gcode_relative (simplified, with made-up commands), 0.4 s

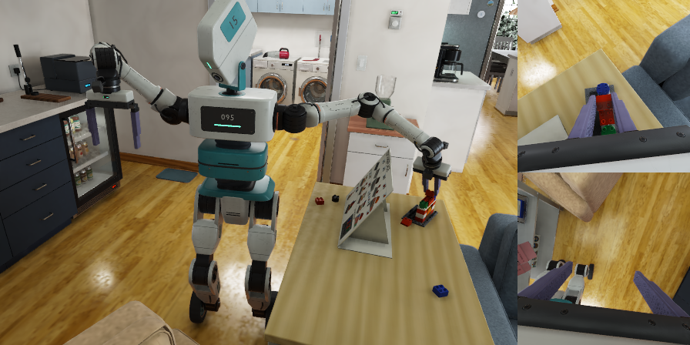R 407 -303 394, 0 0 -100, 0 -100 0, 128. L -21 824 124, -41 28 -87, 56 83 0, 31. Base. Camera 1455 296 812, -90 -12 -41, -15 99 3

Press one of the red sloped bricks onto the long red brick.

T2 G91 G1 X-0.6 Y0.5 Z-9.7 A0.0 B0.0 C0.0 S0.3
